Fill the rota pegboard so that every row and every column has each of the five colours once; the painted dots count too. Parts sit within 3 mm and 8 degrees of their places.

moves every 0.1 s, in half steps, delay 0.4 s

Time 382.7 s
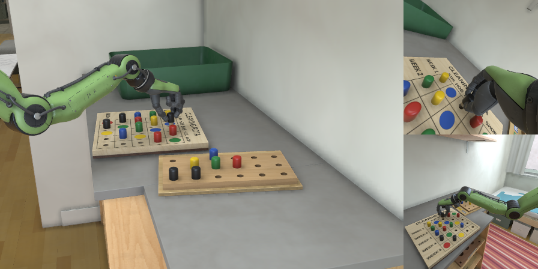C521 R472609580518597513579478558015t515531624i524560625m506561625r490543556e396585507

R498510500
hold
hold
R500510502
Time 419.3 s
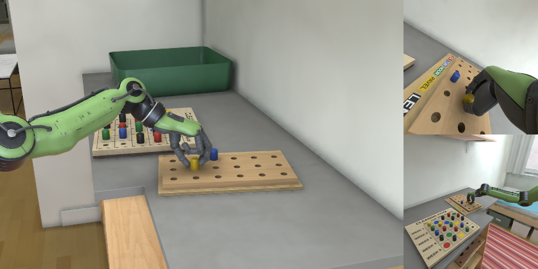C521 R491615509522597500597478498018t515530624i524562626m506562626r490540566e404583458

R498486504500502500500t501510497i499494498m499495498r500500497
R500468502500506500500r500500497
R496456506500508500500
R480448521500504500500r500500497
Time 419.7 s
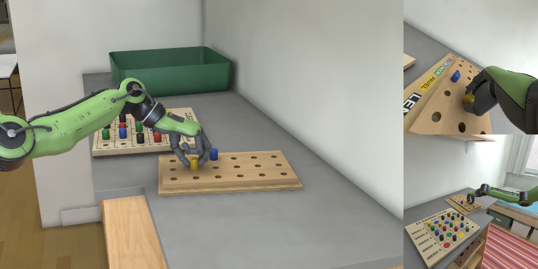C521 R491614509522598499597478498015t515531624i524561625m507561625r490540563e404583458

R459454537500494500500
R436468554500484500500r500501497
R423484565500474500500
R417496570500468500500
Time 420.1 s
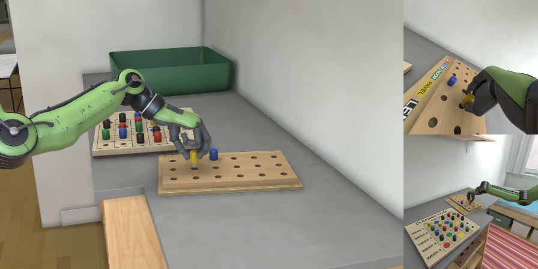C521 R491607510522597499597478494015t515531624i524561625m506561625r490540560e406582459

R417502572500466500500r500501499
R415506572500466502500
R415506572500466502500
R414506574500464500500r499501499
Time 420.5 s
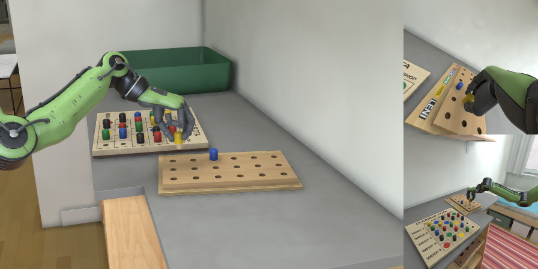C521 R478600521523597502597477507015t515531624i524561625m506561625r490541557e401586461

R415508572500464500500
R421514566500468502500
R429520561500470502500
R444528548500476500500
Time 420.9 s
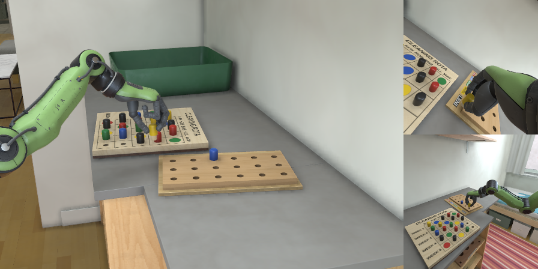C521 R461600535521597507593478530015t515531624i524561625m506561625r490542557e392594467

R462534533500482500500
R476534520500490500500
R489526511
R496516506502498500500
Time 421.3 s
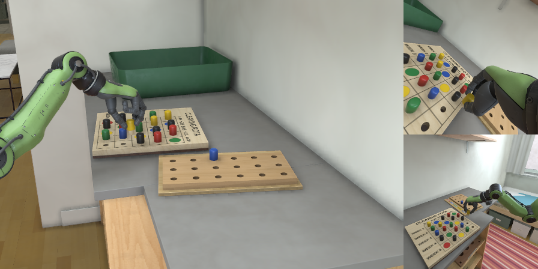C521 R444603548519597512582478552015t515531624i524561625m506561625r489543556e381599475

hold
hold
hold
R498506500
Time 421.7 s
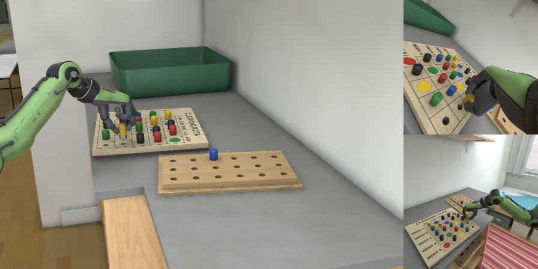C521 R442608551518597513580478556015t515531624i524561625m506561625r489543556e377601476

R498510500
R500514500
R500514502
R500514502
R498514502
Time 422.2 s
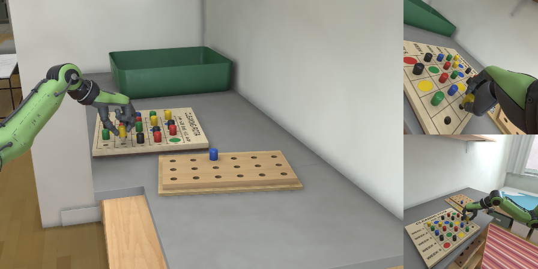C521 R441609551518597513580477556015t515531624i524561625m506561625r489543556e376601475

hold
hold
hold
R500510502
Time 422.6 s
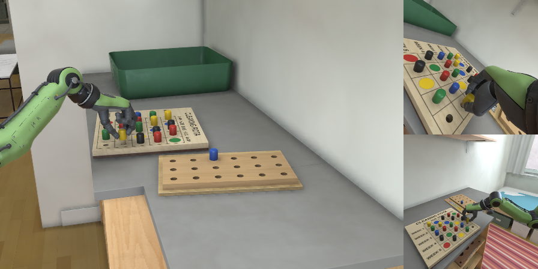C521 R441612551518597513580478556015t515531624i524561625m506561625r489543556e375601475

R500516502498498500500t501508498m500497499
R498516502t500503500i500498500m500499500
R498510502t500499500i500501500m500501500
Rt500498500i500502500m500502500
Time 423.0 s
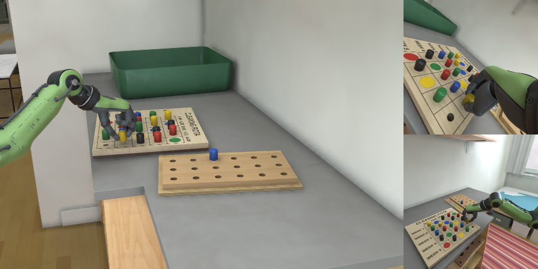C521 R441612551518597513580477556015t515531624i524561625m506561625r489543556e375601475

Rt500497500i500504500m500504500
R498492502t500496500i500505500m500504500
R500478500500502500500t500496500i500507500m500506500r500498504
R512462495500508500500r500499505
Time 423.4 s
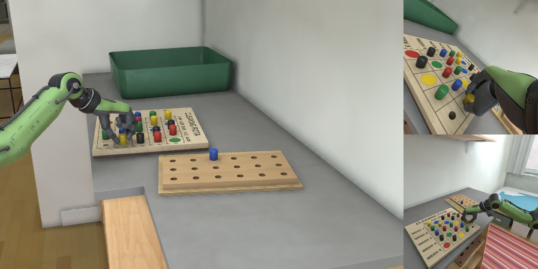C521 R441614551518598513579478557018t515529624i524562625m506562625r489543556e375602474

R531454488500512500500r500500506
R560462476500520500500m500502500r501499506
R585480464500528500500
R599492457500532500500r501499503
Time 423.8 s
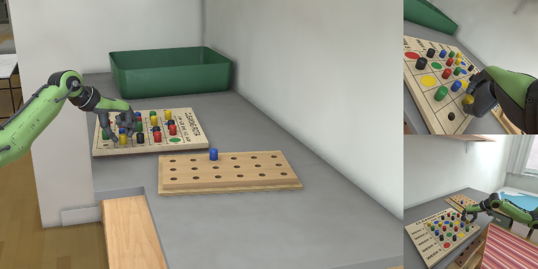C521 R441611551518598513580478556027t514525624i524568625m506567625r489542558e377601475

R601498455500530500500t501499500
R601500455500530498500r500500501
R603502455500528498500
R603502455500526498500
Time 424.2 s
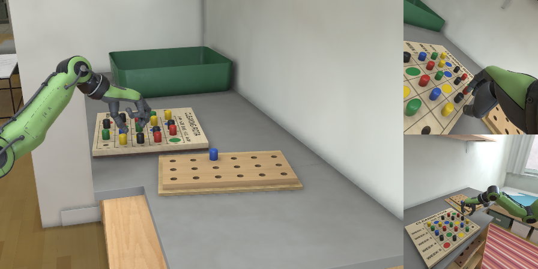C521 R455604545520598510588478543030t514524624i524570625m506570625r490541565e390595473

R603502455500526500500
R597502455500522500500
R591504458500518498500
R575510465500512498500
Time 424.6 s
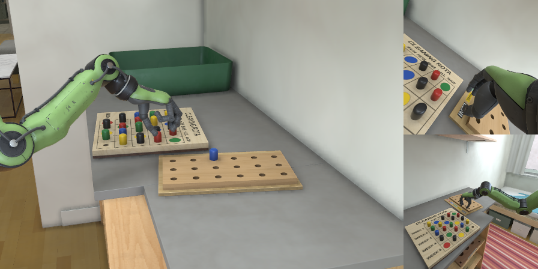C521 R476604536521598505595478524031t515524624i524570625m506570625r490541566e401588472

R558512474500508498500
R535516482500504500500
R519516491
R508512497
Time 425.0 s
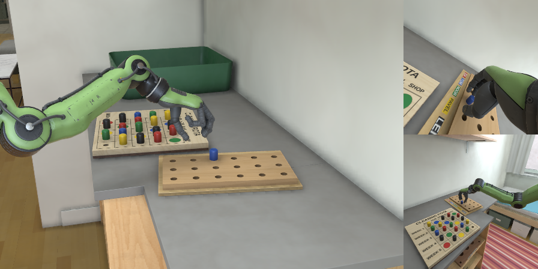C521 R496605527522598502597478509031t515524624i524570625m506570625r490541566e409581474

hold
R500502500500500500500
hold
R498506502
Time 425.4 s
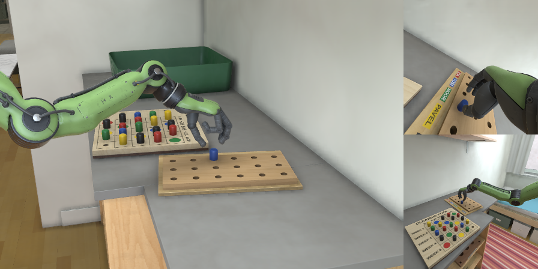C521 R503607524522598502597478507031t515524624i524570625m506570625r490541566e411579475

R500518502500498500500
R500530502t500503500i500496500m501497500
R500536502500496500500t500509500i500495500m501491500
R500534504i500495500m500496500
R500524504t500503500i500495500m500495500
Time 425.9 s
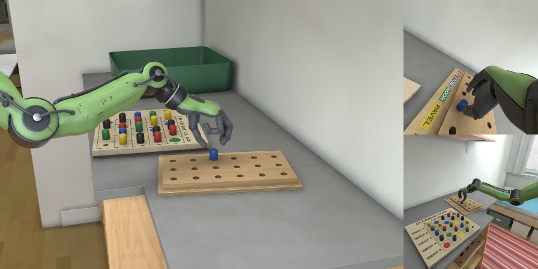C521 R503609523522597502597478507031t515524624i524570625m506570625r490541566e411580475

R500514504500498500500i500496500m500497500
Rt500502500i499499500m500498500
R500508502t501507498i499498499m500498499r500500498
Rt501511497i499497498m500497498r500500497
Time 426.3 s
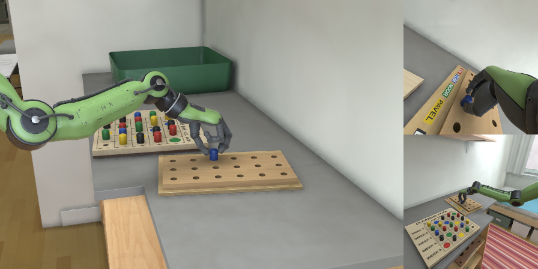C521 R503614523522598502597478509019t515531624i524565625m506564625r490541566e410581475

R500504502t501509497
R500496502t500509498i499495499m499495499r500500497
R500484502500502500500r500500497
R500466502500504500500
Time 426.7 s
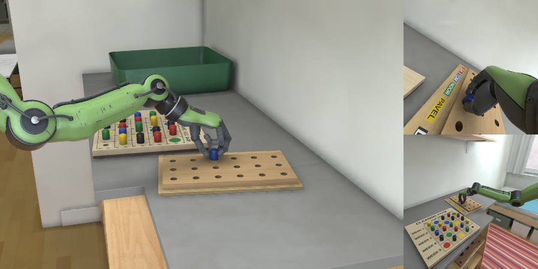C521 R503615523522597502597478509016t515531624i523563625m506562625r490541565e410581475

R496452506500506500500t501510497m500495498r500500497
R473448512500502500500
R446452520500498500500i500495498r500501497
R420468528500492500500
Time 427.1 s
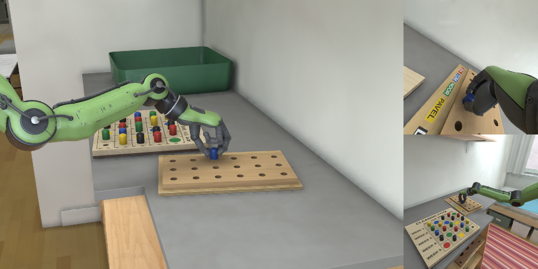C521 R503613523522598502597478508015t515532624i523562625m506562625r490541561e410580475

R405484535500486500500
R397498541500482500500t500510497i499495499r499501499
R395502541500478500500
R393506540500476500500
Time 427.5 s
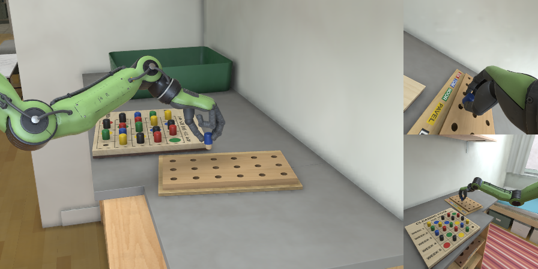C521 R494601526522597502597477509015t515532624i524562625m506561625r490541557e408582472

R393506542500474502500
R395506543500472502500
R393506540500470502500
R393506540500470502500
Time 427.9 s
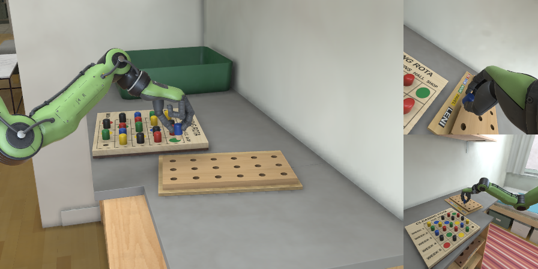C521 R475600533523597505595477521015t515532624i524562625m506561625r489542556e399589469

R395508539500470502500
R401514537500470500500
R411520534500472500500
R430528527500478500500
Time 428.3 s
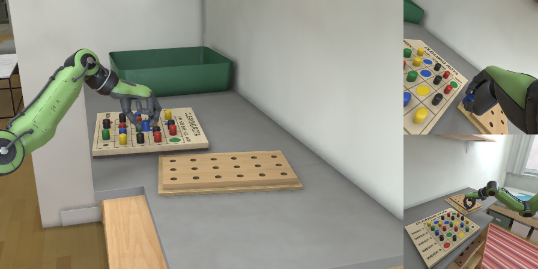C521 R454600540521597509589477539015t515532624i524562625m506561625r489542556e387596470

R450534520500484502500
R471534514500490502500
R485528507
R494518504500498500500
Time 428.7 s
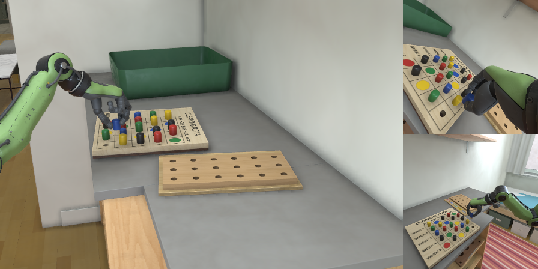C521 R435602547519597513579477556015t515532624i524562625m506561625r489542556e373602473

hold
hold
hold
R500506502
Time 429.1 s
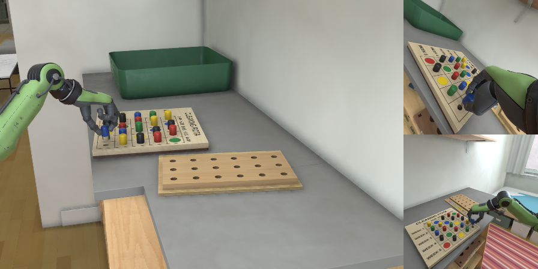C521 R430609549517598514576478562015t515532624i524562625m506561625r489542556e368603473

R500510500
R500512500
R500512500
R500514502
R500514502
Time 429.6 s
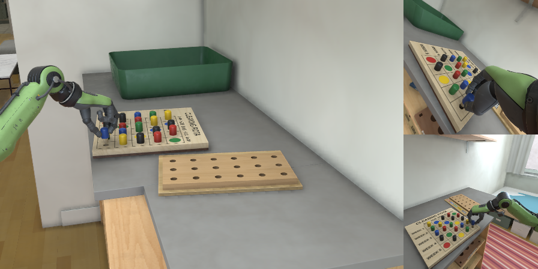C521 R430609549517598514576478562015t515532624i524562625m506561625r489542556e367603472

R498512502
hold
hold
R500502500500500498500
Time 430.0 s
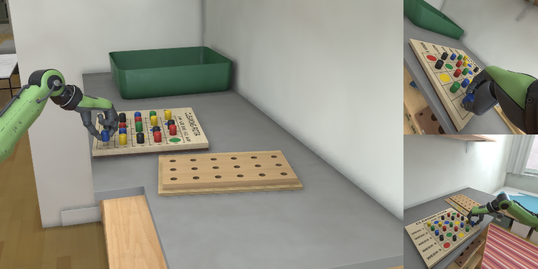C521 R430611549517598514576478562015t515532624i524562625m506561625r489542556e367604472

hold
hold
R498508502500500500500
R498514502t500508498i500497499m500496499
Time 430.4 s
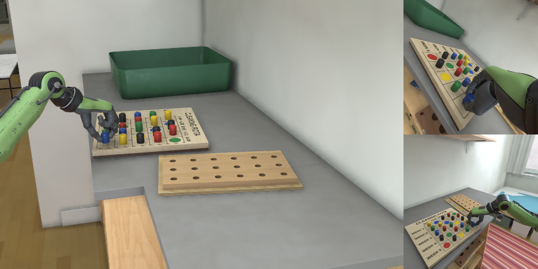C521 R430612549517598514575478562015t515532624i524562625m506561625r489542556e366604471

R498516502t500503500i500499500m500499500
R500512502t500499500i500501500m500501500
Rt500498500i500502500m500502500
R500502500t500497500i500503500m500503500
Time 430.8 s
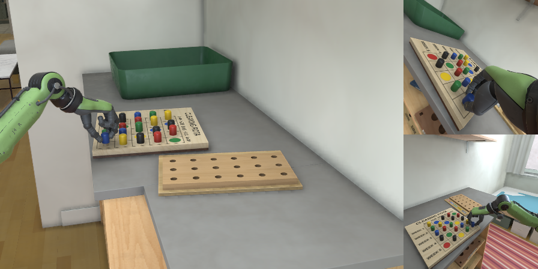C521 R430614549517597514575478562015t515532624i524562625m506562625r489542556e366604471

R498492500t500496500i500504500m500504500
R498478500t500495500i500505500m500506500r500499504
R500456502500502500500i500504500r501498506
R504436498500506500500r501498507
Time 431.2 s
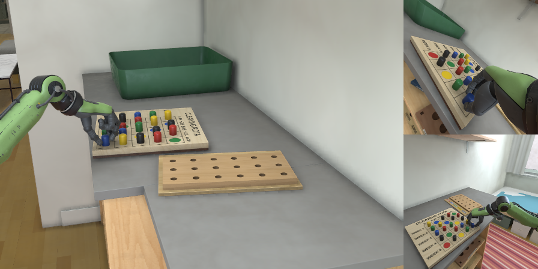C521 R430614549517597514575478562019t515529624i524564625m506564625r489542556e366604471

R515420489500512500500r500499505
R528414478500518500500t500496500i500504500m500504500r500500504
R547426463500526500500t500487500i500512500m500512500
R562446450498534500500t501480500i500520500m500519500
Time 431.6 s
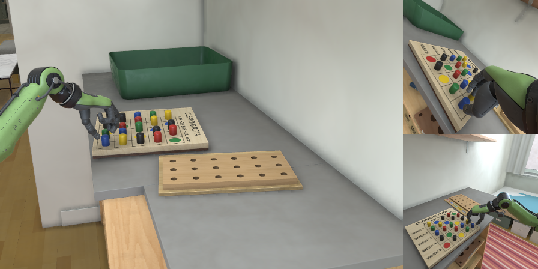C521 R430605548518597514576477561029t515525624i524569625m506569625r490540562e369603473

R572472441498538500500t501475500i500524500m500524500
R575488439500538500500t501476499i500522500m500526500
R570498441500536500500t500482498
R566500447500534500500i500508498
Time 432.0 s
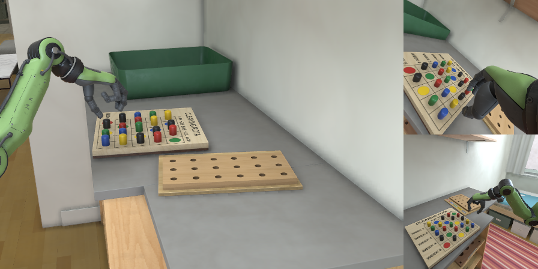C521 R441589540520597510587478543060t515510624i524585626m506585626r490540566e385598474

R555502456500528500500
R545502463500522498500t500499500
R530502474498514498500
R519504483498510500500
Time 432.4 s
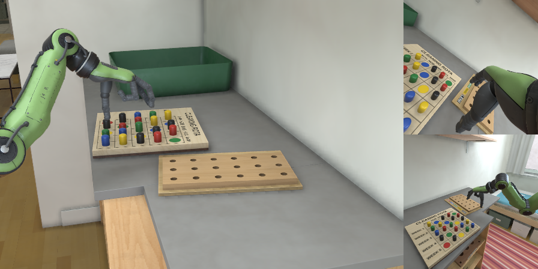C521 R454588529521598505595478523096t515489623i524602625m506606626r490540566e396591465

hold
hold
hold
hold
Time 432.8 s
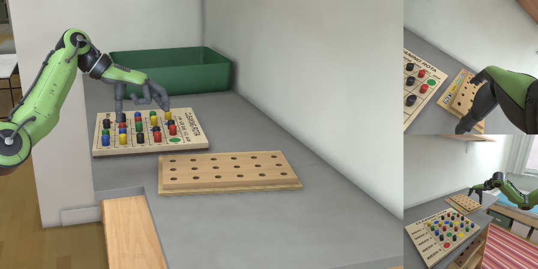C521 R461588523522597502597478511096t515488623i524602626m506607625r490540566e400587461

hold
hold
hold
R500502502
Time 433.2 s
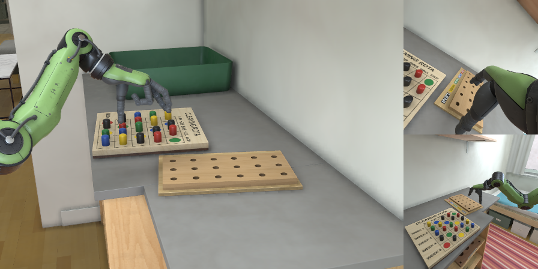C521 R461588523522598502597478511096t515488623i524602626m506607625r490540566e401587461

hold
hold
hold
hold
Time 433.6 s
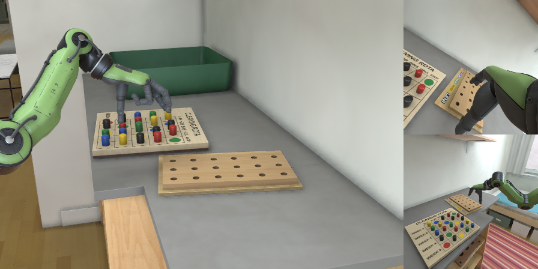C521 R461588523522598502597478511096t515488623i524602626m506607625r490540566e401587461

hold
hold
hold
hold
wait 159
done
